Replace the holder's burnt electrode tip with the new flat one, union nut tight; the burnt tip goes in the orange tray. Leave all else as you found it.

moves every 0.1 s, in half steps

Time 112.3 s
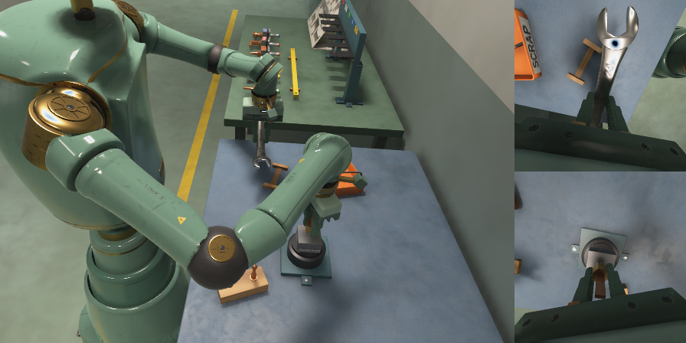C541 R538661384500600499535499406023e490613330 L510658467500600500400500500023e473622525

hold
R499500496502500500513
hold
hold
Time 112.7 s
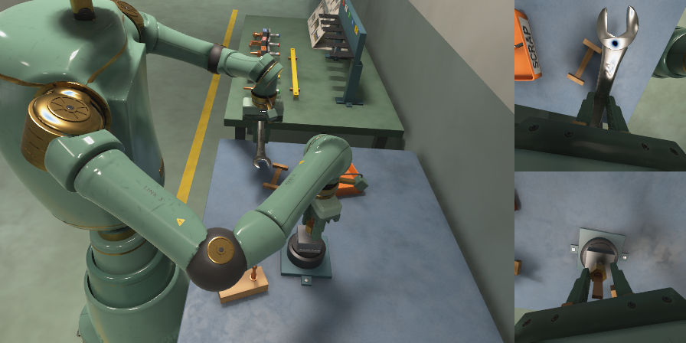C541 R538661383500600500534500406036e490613330 L510658467500600500400500500023e473622525

hold
R498498502500490500500
R498498502500450500500
R498498500500404498500
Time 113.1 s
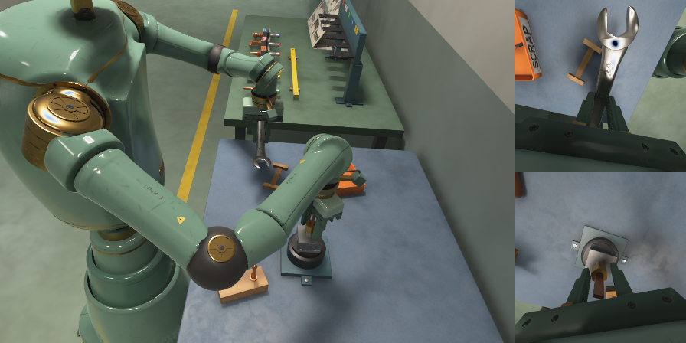C541 R538661384500600500555500417036e490612330 L510658467500600500400500500023e473622525

R498498500500380498500
R498498500500376498500
R500498500500376498500
R500498500500376498500
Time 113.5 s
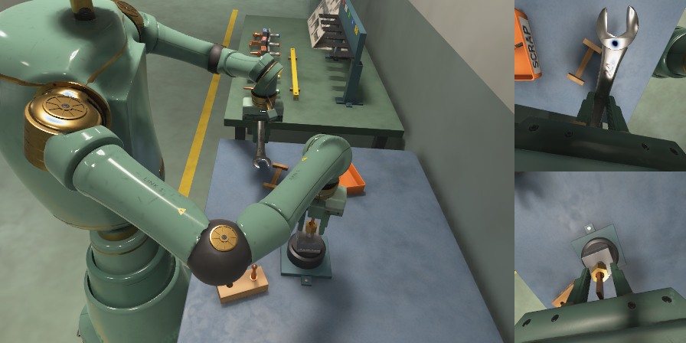C541 R538661384500600500600500491036e491606328 L510658467500600500400500500023e473622525

R498498500498376498500
R498498500498376498500
R498498500500376500500
R500498500500376500500
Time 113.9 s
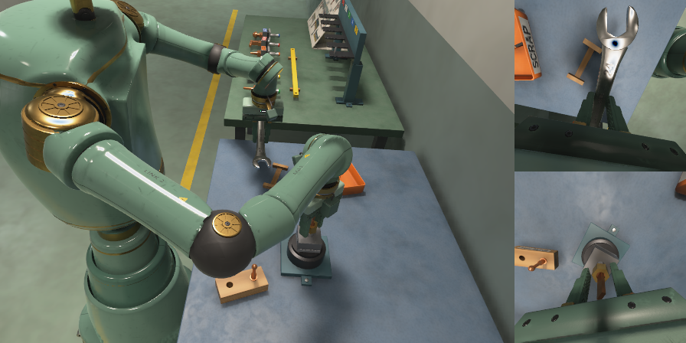C541 R538661384500600500569500572036e493601327 L510658467500600500400500500023e473622525

R500498500500376498500
R500498500500376498500
R498498500500376498500
R498498500500376498500
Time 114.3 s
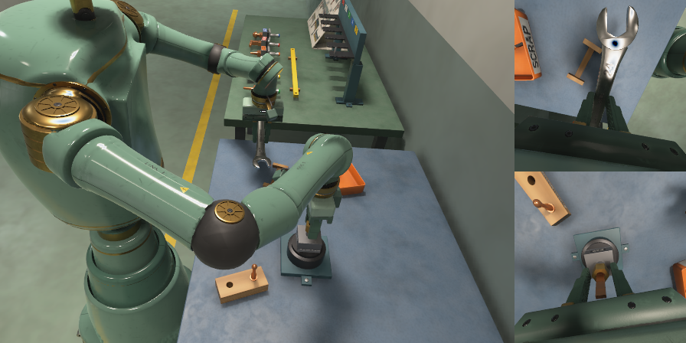C541 R538661384500600500487500599036e494596328 L510658467500600500400500500023e473622525

R498498498500376498500
R500498498500376498500
R500500500500376498500
R498500500500376498500
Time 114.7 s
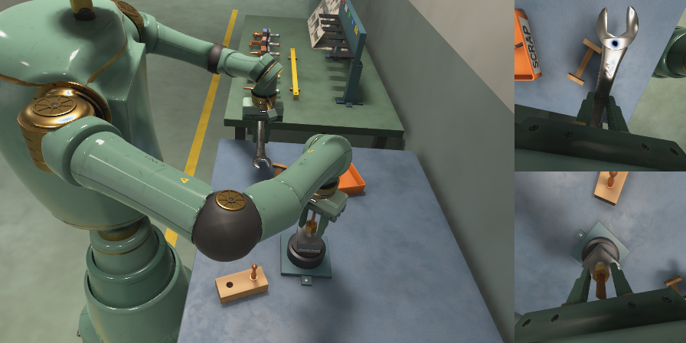C541 R538661384500600500414500551036e494592328 L510658467500600500400500500023e473622525

R498498500500376498500
R498498500500376500500
R498498500498378500500
R498498500498378498500
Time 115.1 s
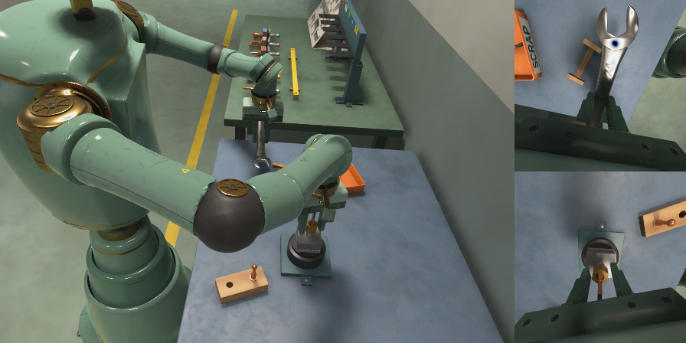C541 R538661384500600500406500466036e495588328 L510658467500600500400500500023e473622525

R500498500500376498500
R500498500500374498500
R498500500500376500500
R498498500500376500500
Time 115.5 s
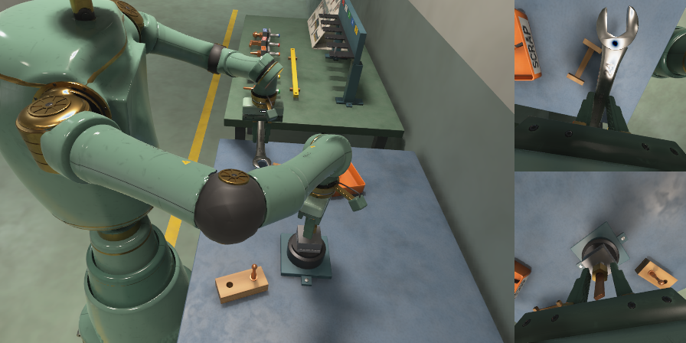C541 R538661384500600500469500405036e495584329 L510658467500600500400500500023e473622525

R498498500500376498500
R500498500500384498464
R500500500498426498500
R498500500498472500500
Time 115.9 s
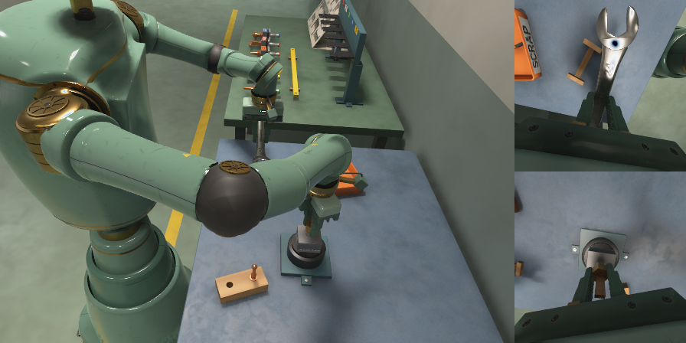C541 R538661384500600500534500406023e495582330 L510658467500600500400500500023e473622525

hold
R498500500500508500500
R498500498500550500500
R498500498500596502500
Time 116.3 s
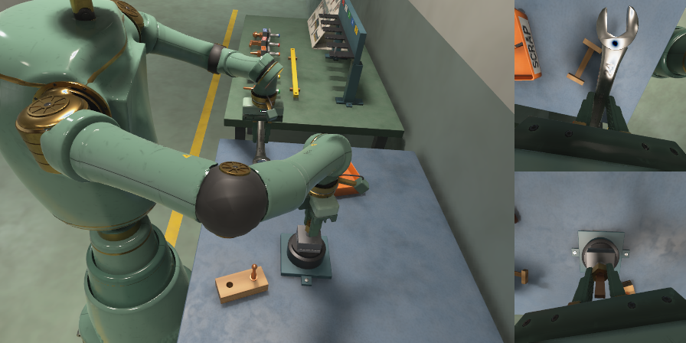C541 R538661384500600500512500401023e495582330 L510658467500600500400500500023e473622525

R498500498502618502500
R498500498502622502500
R498500498502624502500
R498500498502624502500
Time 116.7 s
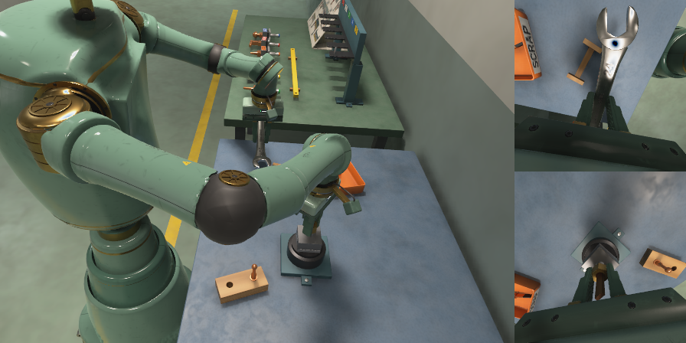C541 R538661384500600499431500428023e495585329 L510658467500600500400500500023e473622525

R498500498502624502500
R498500498504626501500
R498500498504624501500
R498500498502624502500e495526493
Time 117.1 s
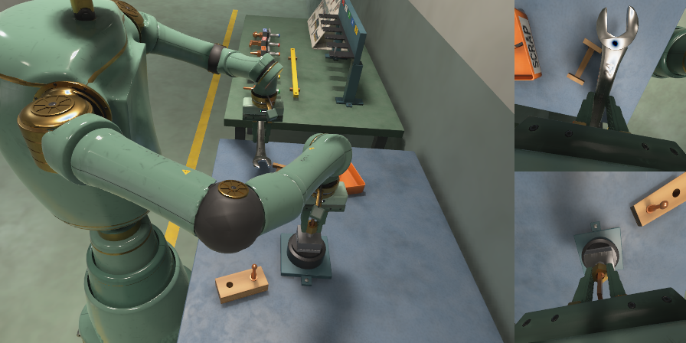C541 R538661384500600499400500509023e495588328 L510658467500600500400500500023e473622525

R498500498502622500500
R498500498502624500500
R498500498502624502500
R498500498502624502500
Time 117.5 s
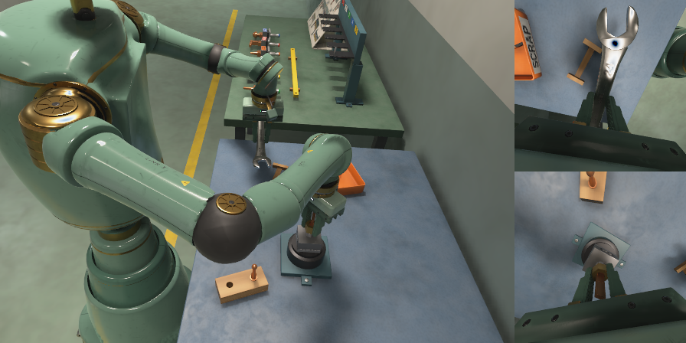C541 R538661384500600499445501583023e494593328 L510658467500600500400500500023e473622525

R498500498502624502500
R498500498502624502500
R498500498502624502500
R498500498502622502500
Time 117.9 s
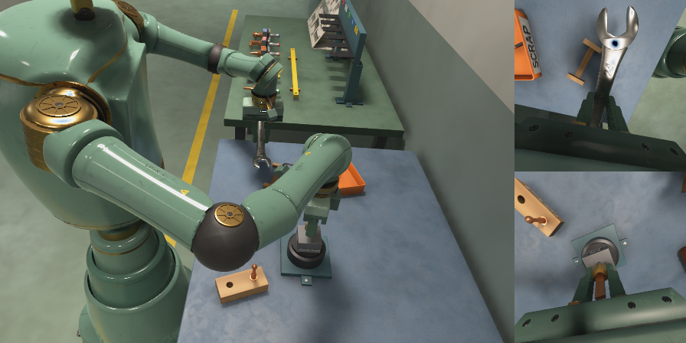C541 R538661384500600499530501595023e493597328 L510658467500600500400500500023e473622525

R498500498502624502500
R498500498502624502500
R498500498504624501500
R500500498504622501500
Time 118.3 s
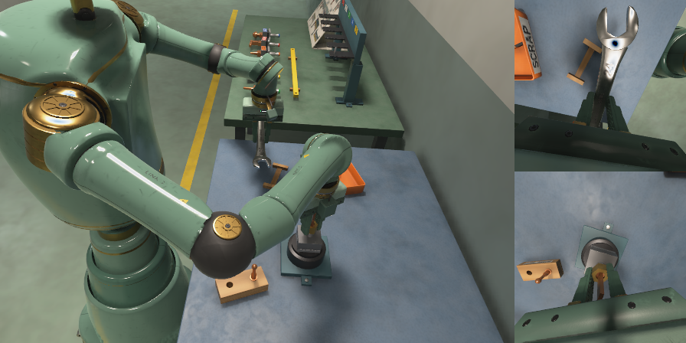C541 R538661384500600499593500536023e493602328 L510658467500600500400500500023e473622525

R500500498502622502500
R500500498502624500500
R500500498502624500500
R499500496502624502500
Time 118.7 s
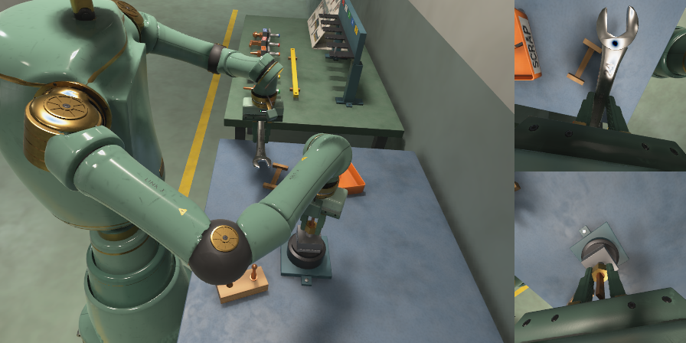C541 R538661384500600499586500450023e492608329 L510658467500600500400500500023e473622525

R499500496502624502500
R499500496502616500500
R499500496502574500500
R500500498502530500500
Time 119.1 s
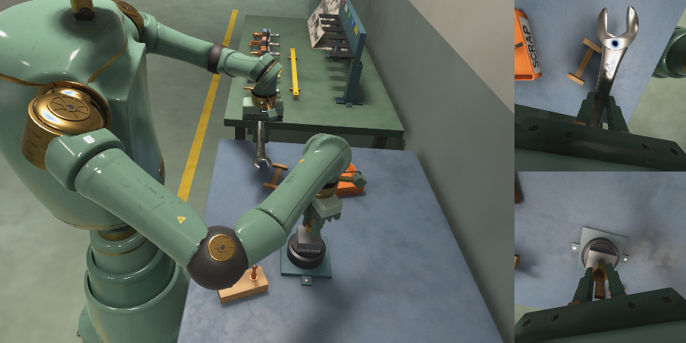C541 R538661384500600500539500408023e490612330 L510658467500600500400500500023e473622525

hold
hold
R499500496500504500517
hold
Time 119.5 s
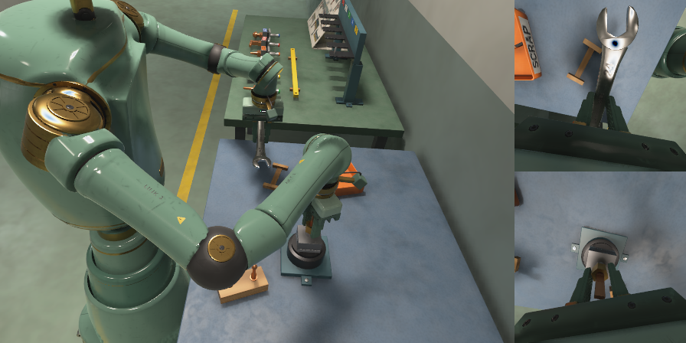C541 R538661384500600499538499407040e490613330 L510658467500600500400500500023e473622525

hold
hold
R498492502 L499498496500498500500
R498468502 L499498472500490500500
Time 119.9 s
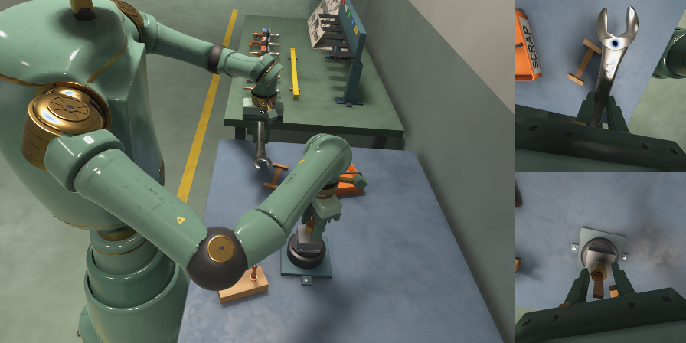C541 R538660384500600500537500407040e490613330 L510658466500600500400500499023e473622525

R498438500 L498498441500480500500
R498414498 L498498415500470498500
R497404494500496500500 L498498405500466498500e536492427
R497402480500480500500 L499498399500464500500e535494419
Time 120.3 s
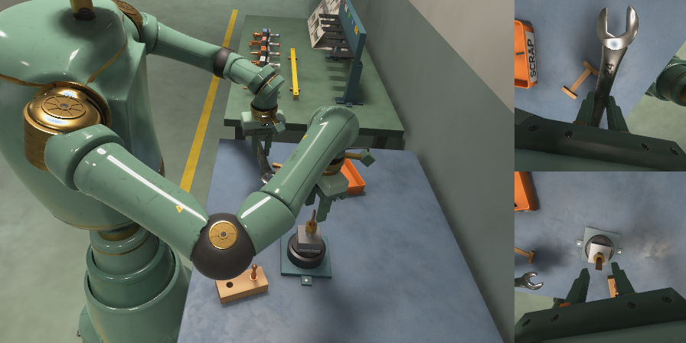C541 R538642383501600500539500408040e493604329 L510658449500600501403500477023e480620514

R495408460500460500500 L499500399500464498500e532492415
R491424439500438500500 L498500397500464498500e526488414
R491440422500422500540 L497498399500464498500e520488413
R491450412498412500540 L497496401498464498500
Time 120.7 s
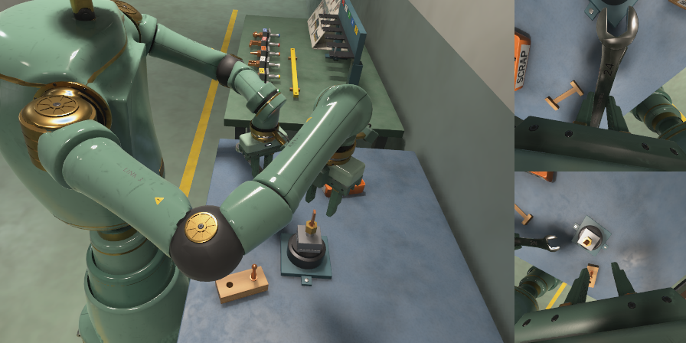C541 R537628369501600501577500436055e489591320 L510659428500600501412500452023e486618495

R490456406498406500540 L498498409498468498500
R490460408498406500540 L500498431498474498500
R490464417500412498500 L498498454500482498500
R491470437500432498500 L498498476
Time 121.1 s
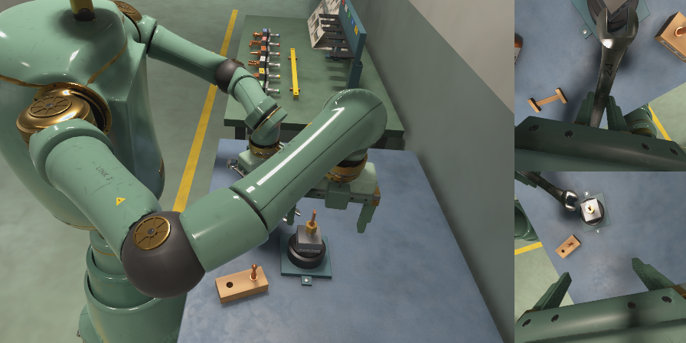C541 R535620351500600501600500495110e479582310 L510659414500600501422501438023e487615482

R494480456498454500500
R498490476498476500500 L498498500498500500500
hold
hold
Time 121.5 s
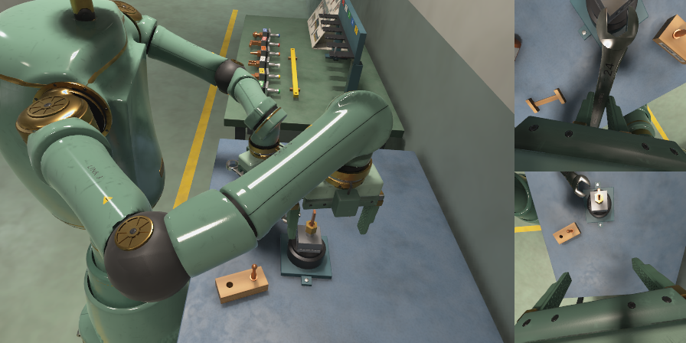C541 R534618347500600501599500511110e476580307 L510659414500600500422500438023e487615481

hold
L514496487
L530494476
L538494471
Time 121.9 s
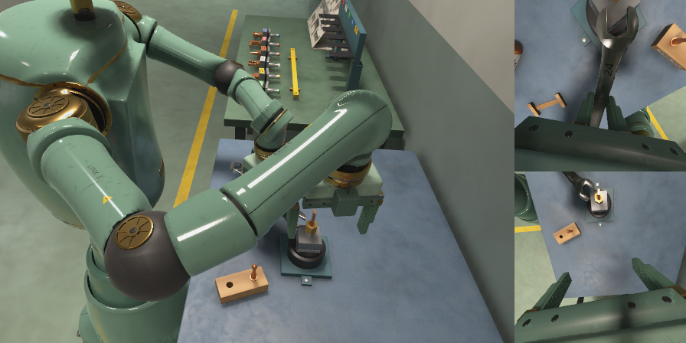C541 R534618347500600500599500510110e476580307 L514659411499600500422500438023e487615477

L536496473
L532496476
L527496481
L516496489
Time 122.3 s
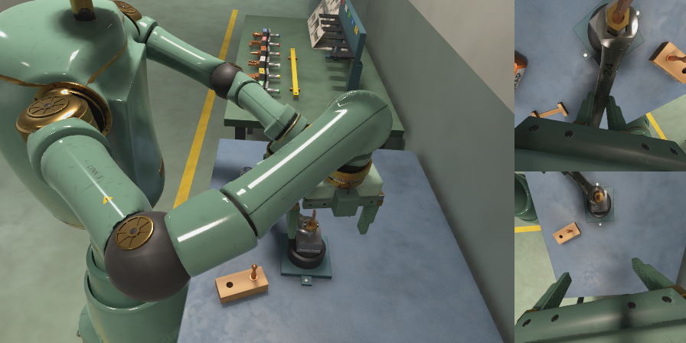C541 R534618347500600500599500510110e476580307 L520659406499600500422500438023e486612469

hold
hold
hold
L505498503500506500500
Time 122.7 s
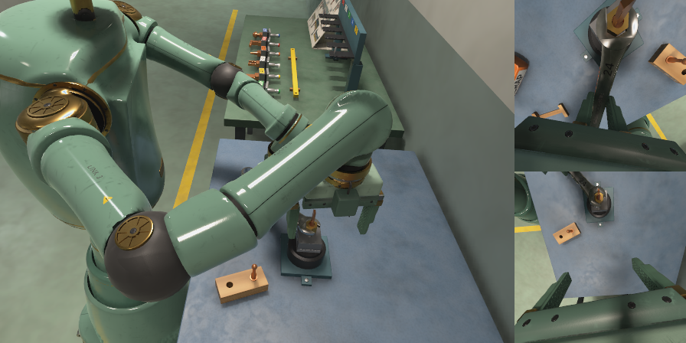C541 R534618347500600500599500510110e476580307 L520659406500600500421500438023e486612469

L509498507500514500500
L518498513500524500500e498506498
L527498518500534500500
L532498519500538500500
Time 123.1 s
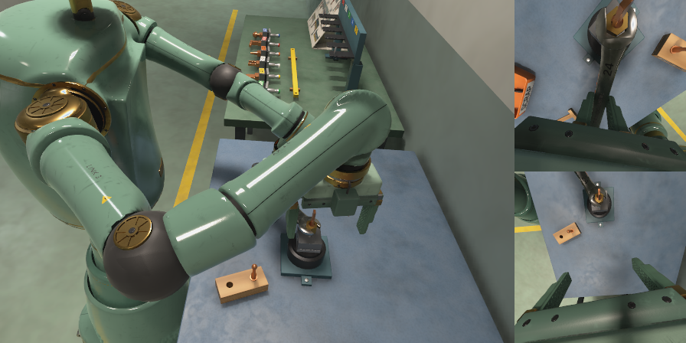C541 R534618347500600500599500510110e476580307 L524659409499600500412499453023e486613468

L533498517500538498500
L529498513500532498500
L524498508500524498500
L517498507502516498500
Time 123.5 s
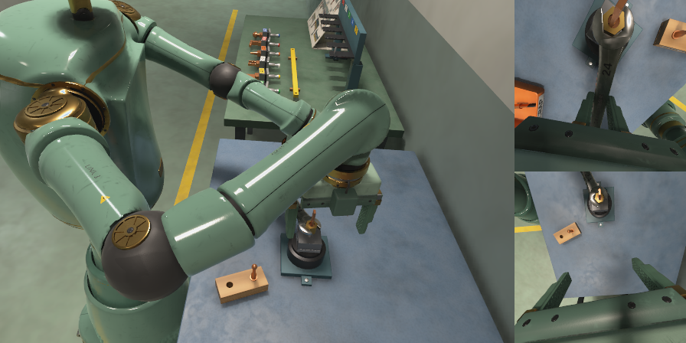C541 R534618347500600500599500510110e476580307 L527659411498600499405498469024e486612468

hold
hold
hold
L507498503501494496500
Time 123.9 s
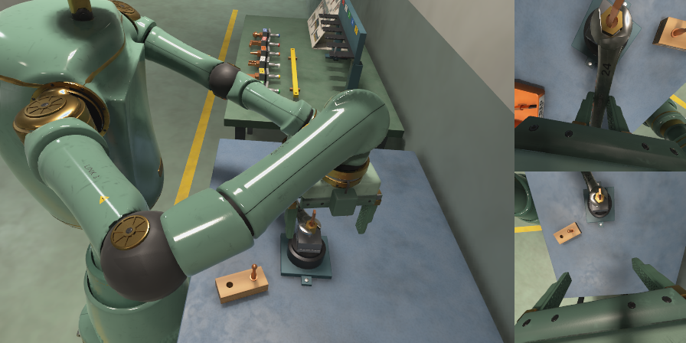C541 R534618347500600500599500510110e476580307 L527659411498600499405498470024e486612468

L494498503501484496500
L479498520501488496500
L465498543
L455500558500500502500
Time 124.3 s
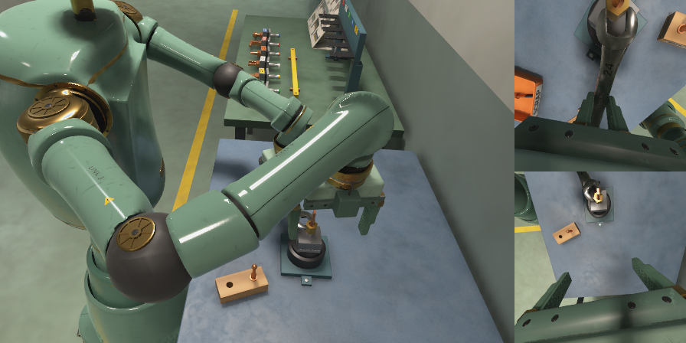C541 R535618347500600500599500510110e476580307 L523659416501600500407501463023e487615475

L457504568501506504500
L473516580501524504500
L491526591500540502500
L505532599500552502500e473544576
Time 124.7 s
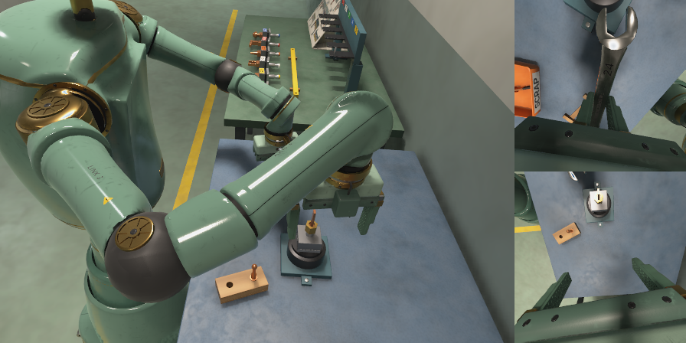C541 R534618347500600500599500510110e476580307 L519663433500600500401500483023e485620492

L510536602500558502500
L513536597500558502500
L514534591500554500500
L510526571500542500500
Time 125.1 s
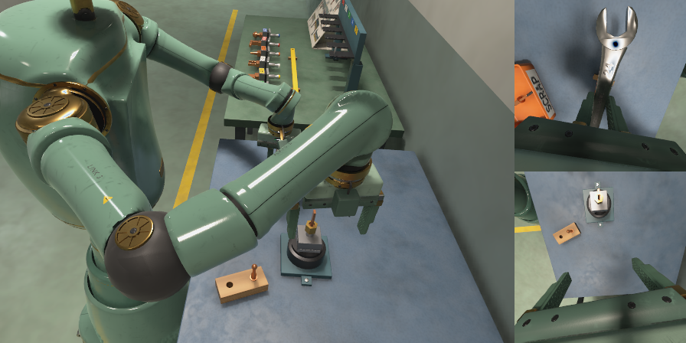C541 R534618347500600500599500510110e476580307 L522670453500600499403500523023e478629506

L507518550502530500500
L504506524
L501500508
L498498500500500500500
L498498500
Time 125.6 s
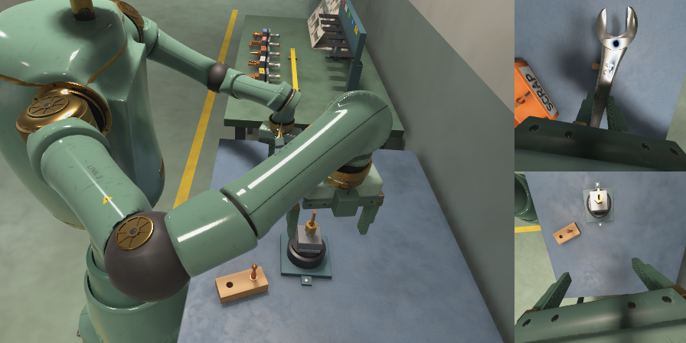C541 R534618347500600500599500510110e476580307 L522672457500600500405500532023e476630509

hold
L500500500
L498516500e489518494
L498532498
L498540498
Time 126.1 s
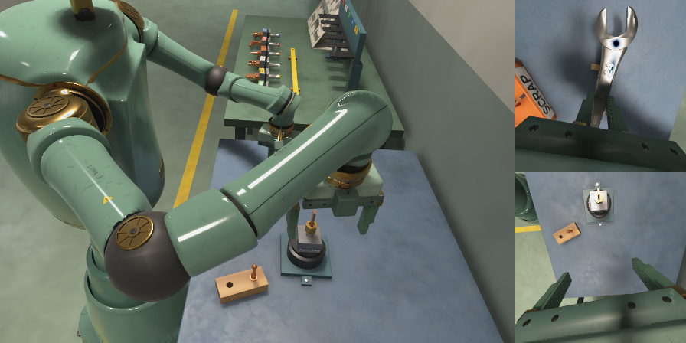C541 R534618347500600500599500510110e476580307 L522676458499600500405499532023e474634508

L498536500500500498500
L498530500
L498520500
L498510498
